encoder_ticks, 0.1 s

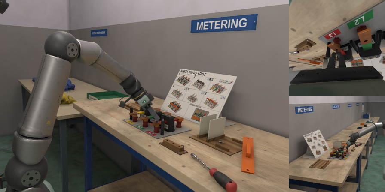R joints -1 13 21 104 -50 49 77, 589 70 78, 53 -35 -77, 49 87 -6, 9. Torso joints 362. Base. Camera -48 -696 385, 58 79 -21, 81 -58 4
2035,2195,2283,3234,1484,2610,2926,9,362,0,0,2048

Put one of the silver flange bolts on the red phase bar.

2034,2201,2282,3239,1482,2605,2930,0,362,0,0,2048
